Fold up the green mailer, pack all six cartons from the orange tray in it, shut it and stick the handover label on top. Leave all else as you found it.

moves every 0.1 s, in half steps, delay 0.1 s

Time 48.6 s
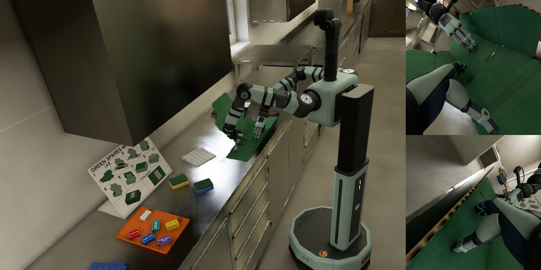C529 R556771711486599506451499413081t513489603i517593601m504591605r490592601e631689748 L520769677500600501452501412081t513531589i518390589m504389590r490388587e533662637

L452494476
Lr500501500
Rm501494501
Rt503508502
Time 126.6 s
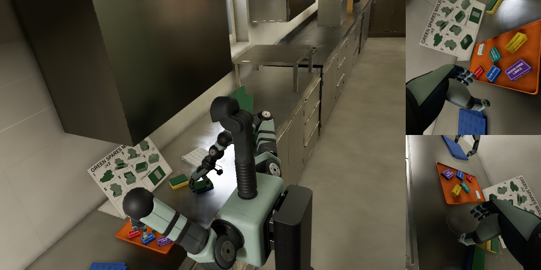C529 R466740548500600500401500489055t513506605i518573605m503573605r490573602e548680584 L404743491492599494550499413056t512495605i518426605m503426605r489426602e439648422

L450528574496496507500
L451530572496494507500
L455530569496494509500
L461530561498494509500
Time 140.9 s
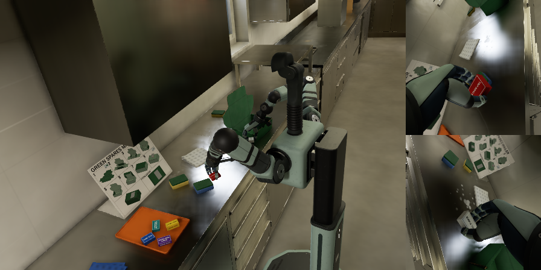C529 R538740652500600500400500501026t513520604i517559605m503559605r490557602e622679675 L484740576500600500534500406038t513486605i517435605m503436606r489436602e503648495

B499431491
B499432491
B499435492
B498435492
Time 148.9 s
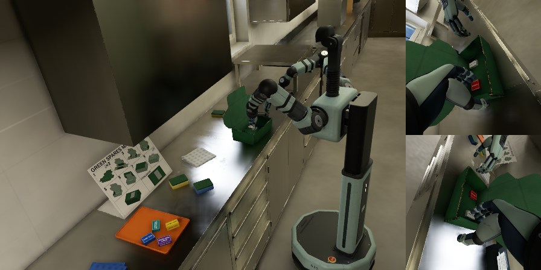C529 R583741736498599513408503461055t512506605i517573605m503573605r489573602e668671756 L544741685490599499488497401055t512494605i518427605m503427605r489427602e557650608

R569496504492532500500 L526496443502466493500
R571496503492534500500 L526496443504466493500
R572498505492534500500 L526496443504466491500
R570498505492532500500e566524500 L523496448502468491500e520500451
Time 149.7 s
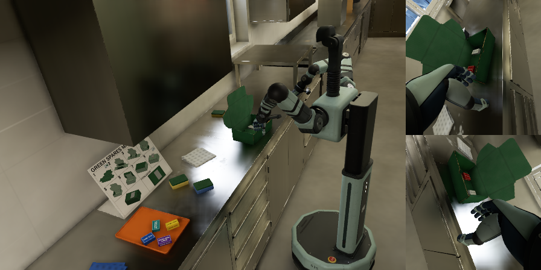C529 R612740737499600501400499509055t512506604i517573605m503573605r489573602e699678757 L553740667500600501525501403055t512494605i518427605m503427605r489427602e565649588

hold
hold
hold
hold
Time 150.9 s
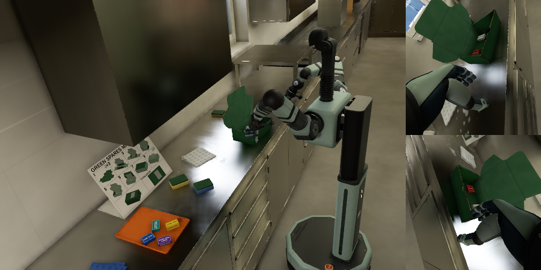C529 R592740720500600500400500503055t512506604i517573605m503573605r489573602e681679747 L537740646500600500532500405055t512494605i518427605m503427605r489427602e556649569

B502561532
B503563532
B503565533
B502564533
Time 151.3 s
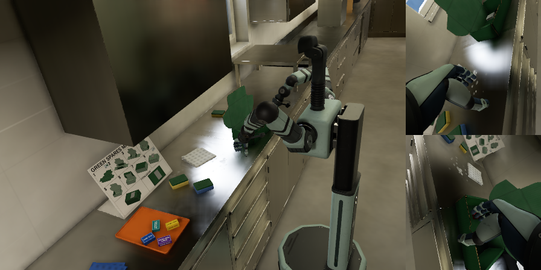C529 R566740693500600500400500493055t512506604i517573605m503573605r489573602e653679729 L519740614499600500541500409055t512494605i518427605m503427605r489427602e545649541

B502561531
B503559530
B503553527
B502546524
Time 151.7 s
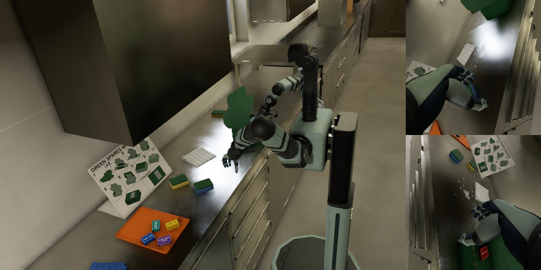C529 R543740663500600500401500484055t512506604i517573605m503573605r489573602e626679708 L503740580500600500549501413055t512494605i518427605m503427605r489427602e537649510

B502540520
B502531515
B501521511
B500511506
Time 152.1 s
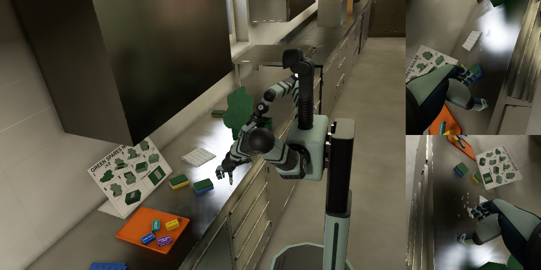C529 R531740645500600500402500478055t512506604i517573605m503573605r489573602e610679693 L496740560500600501554501416055t512494605i518427605m503427605r489427602e533649490

B501506503
B504508505
B507517510
B511527515
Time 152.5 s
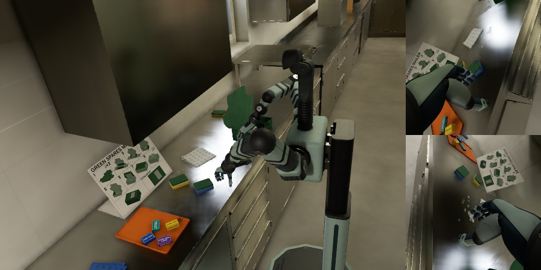C529 R528740642499600499403499477055t512506604i517573605m503573605r489573602e605679689 L495740556499600500556500417055t512494605i518427605m503427605r489427602e532649485

B515536520
B518544525
B520552529
B522556531
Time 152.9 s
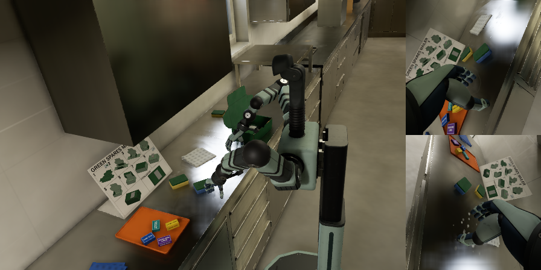C529 R510740622500600500405500470055t512506604i517573605m503573605r489573602e586678677 L482740534500600500561500421055t512494605i518427605m503427605r489427602e526649468

B524559533
B524560534
B523561534
B523561534
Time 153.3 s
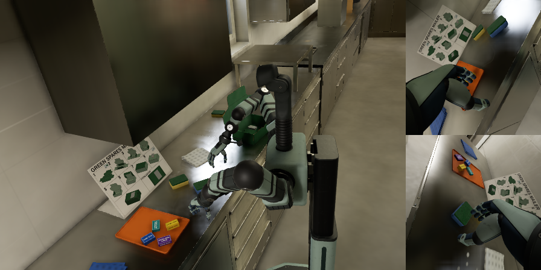C529 R485740592500600500408500460055t512506604i517573605m503573605r489573602e557679654 L466740502500600500569500428055t512494605i518427605m503427605r489427602e517649441

B522556532
B520551530
B518547526
B516539522
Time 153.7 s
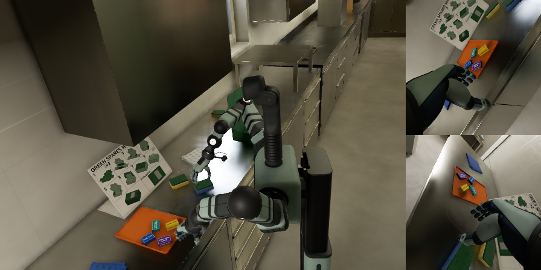C529 R466740560500600500412500452055t512506604i517573605m503573605r489573602e530679629 L456740469500600500576500434055t512494605i518427605m503427605r489427602e512649413

B512529517
B508520512
B505511506
hold
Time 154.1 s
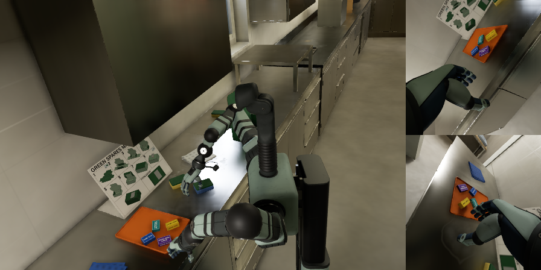C529 R457740544500600500415500448055t512506605i517573605m503573605r489573602e516679614 L451740452500600500579501438055t512494605i518427605m503427605r489427602e510649398

hold
hold
hold
hold
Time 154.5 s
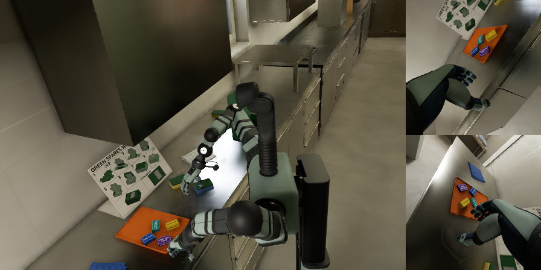C529 R457740546500600500415500448055t512506605i517573605m503573605r489573602e515679613 L452740453499600500579500438055t512494605i518427605m503427605r489427602e510649397

L472500526499504502500t500502500i500498500m500498500r500498500
L447500563495508505500
L437504580493512506500
L436506578495512505500
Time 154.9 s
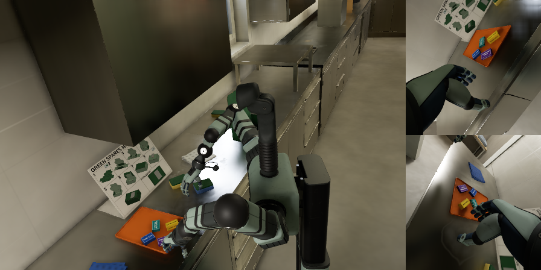C529 R457740545500600500415500448055t512506604i517573605m503573605r489573602e515679613 L444740461497600497576500435058t512496605i518426605m503425605r489425602e502647404

L438508575495510505500
L439510573496510507500
L441512570496510507500
L439516571495510505500
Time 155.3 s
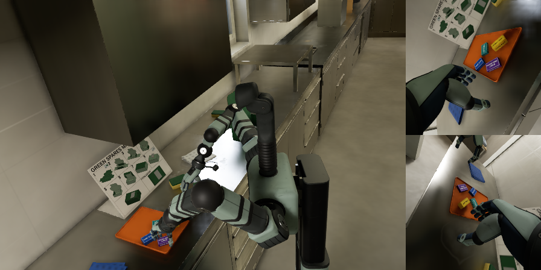C529 R457740545500600500415500448055t512506604i517573605m503573605r489573602e515679613 L429742478493600494570500429058t512496605i518425605m503425605r489425602e487648422

L437518573495512505500
L439520573496512507500
L439524573498510507500
L440526568498510507500
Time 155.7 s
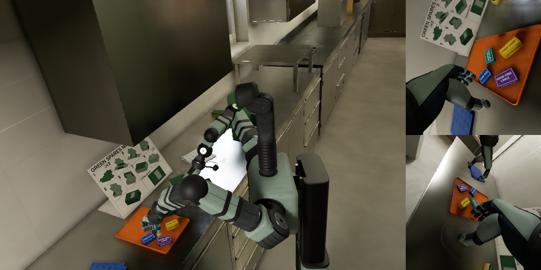C529 R457740545500600500415500448055t512506605i517573605m503573605r489573602e515679613 L414747494488599490564500423058t512496605i518425605m503425605r489425602e476654438

L442528566496510507500
L450526558495508505500
L469518538497506503500
L484508517
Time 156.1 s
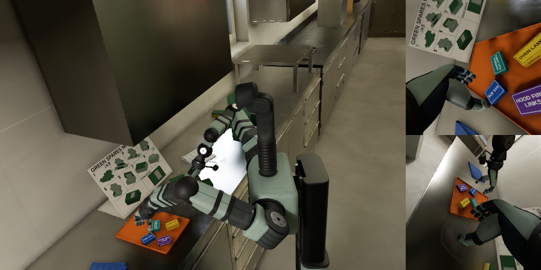C529 R457740545500600500415500448055t512506605i517573605m503573605r489573602e515679613 L402753509484598488559499419058t512496605i518425605m503425605r489425602e468666452

hold
L501498498
hold
hold
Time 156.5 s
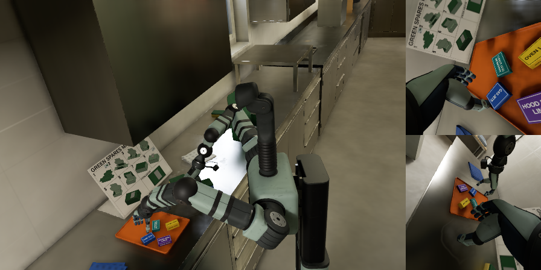C529 R457740545500600500415500448055t512506604i517573605m503573605r489573602e515679613 L400754510484598488558500419058t512496605i518425605m503425605r489425602e467668455

L511526487501498502500
L516552475
L511560480
L504554491
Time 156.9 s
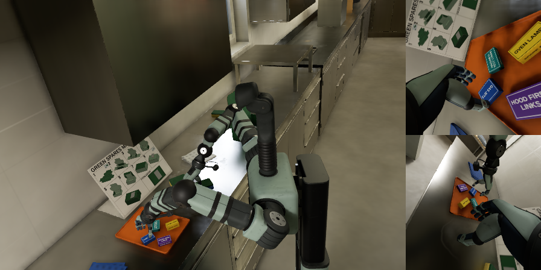C529 R457740545500600500415500448055t512506604i517573605m503573605r489573602e515679613 L402763507483598488559500419058t512496605i518425605m503425605r489425602e465672454

L503540497
L504524499
hold
hold
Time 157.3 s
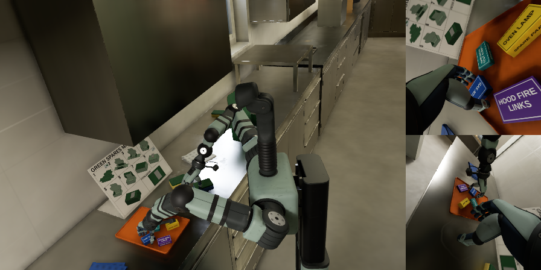C529 R457740545500600500415500448055t512506604i517573605m503573605r489573602e515679613 L402768507482598488559501419058t512496605i517426605m503425605r489425602e463675455

Lt500497500i501504500m500504500r500503500
Lt500493500i501508500m500507500r500507500
Lt500490500i501511500m500510500r500510500
Lt500489500i501513500m500511500r500511500
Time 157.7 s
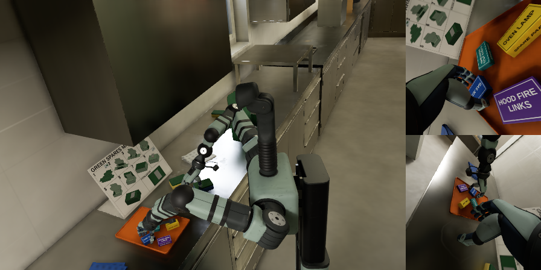C529 R457740545500600500415500448055t512506605i517573605m503573605r489573602e515679613 L402768507482598489559502419049t512491605i517428605m503431605r489431602e463675454

Lt500489500m500511500r500511500
Lt500491500i500511500m500505500r500505500
Lt500498499i500501500m500500499r500501500
Lt501491498i500501500m500502499r501503499
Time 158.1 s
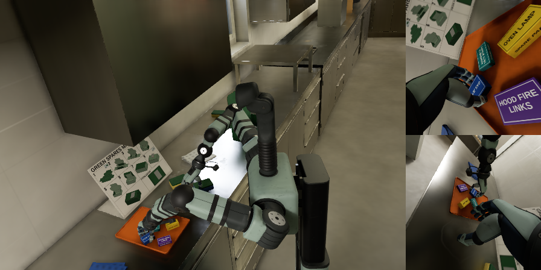C529 R457740545500600500415500448055t512506605i517573605m503573605r489573602e515679613 L402768507482598489559502419037t513486605i517436605m503437606r489438603e463675455

Lt501485496i500504499m501504498
L503498495t500484497i500506499m501505499
L503478495t499483496i500509498m501508498r500503499
L501446496t499484497i500510499
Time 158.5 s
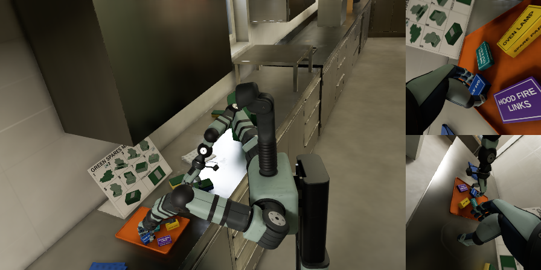C529 R457740545500600500415500448055t512506605i517573605m503573605r489573602e515679613 L402768507483598488559500419036t514484604i517435605m504436605r490438602e463675454

L501414498t498489499i500506500m500507499e521454486
L518414483502496499500t498488498r500502500
L543438453503492497500t498485497i500506499
L560460432505490495500t499483496i500507499
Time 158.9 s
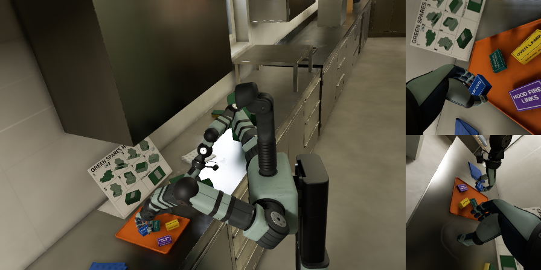C529 R457740545500600500415500448055t512506604i517573605m503573605r489573602e515679613 L405752504483598489561501420036t513485605i517436605m503438606r489438602e468665451

L564468424505490495500t499482496m500507498r500503499
R494498487501492502500t500499500i500501500m500501500r500501500 L563472427505490495500
R481498470501476504500 L563474429507490494500
R472500458504466505500 L561478429506492492500
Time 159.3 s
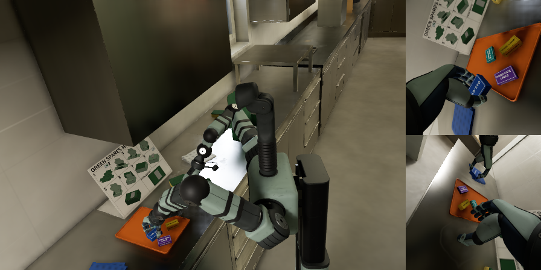C529 R456740544499600500417499444056t512505605i517574605m503574605r489574602e515679613 L419745489488599491566502425035t513485605i517436605m503437606r489438602e477653436

R466502453504462507500 L563482427504490493500
R468504451502462506500 L565484426504490493500
R470504452502462506500 L563484429505490495500t499485497i500506499r501502500
R471506454502462508500 L563486429505490495500t499483496i500507499
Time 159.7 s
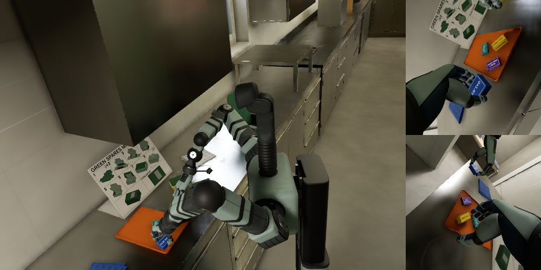C529 R448741534495600501437498422057t512505605i517574605m503574605r489574602e505676608 L433741473493600495572501430035t513485605i517436605m503438606r489438602e488647421

R469508455502464508500 L563490429505490495500e558504424
R469508455502464506500 L563494429505490495500r500503499
R469510455502462506500 L563498429504490493500
R469512457502462506500 L550500447503494495500
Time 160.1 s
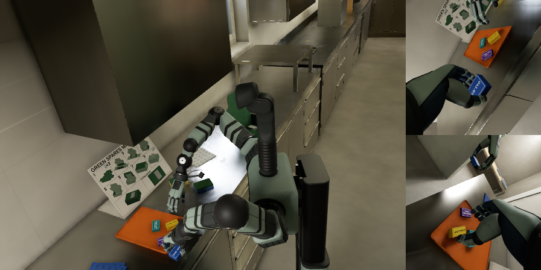C529 R440743524490599501462497408057t512505605i517574605m503574605r489574602e495674600 L447740458497600499577501436035t512485605i517436605m503437606r490438602e502647403

R469516457502464506500 L525498477501498498500
R467518457502464508500
R466520460502462508500
R468520459502462506500 L501500502
